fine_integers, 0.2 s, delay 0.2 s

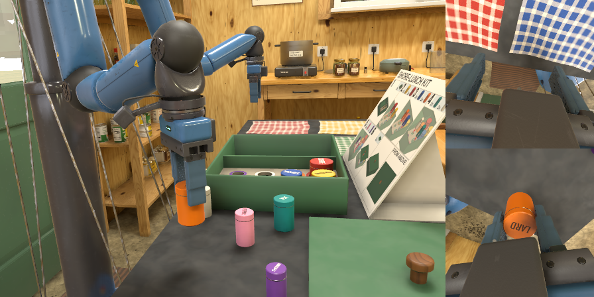R 379 -419 133, 0 0 -100, 64 -77 0, 43. L 387 468 156, 0 0 -100, 0 -100 0, 94. Base. Camera 550 -953 357, -20 94 -27, 98 19 -5
37895,-41880,13253,-29529,-10661,-27,4303,38713,46818,15646,-31412,10,5,9400,0,0,0

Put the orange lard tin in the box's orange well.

40190,-36718,14683,-29506,-10660,-20,3723,38733,46815,15643,-31412,10,5,9400,-2,1,1
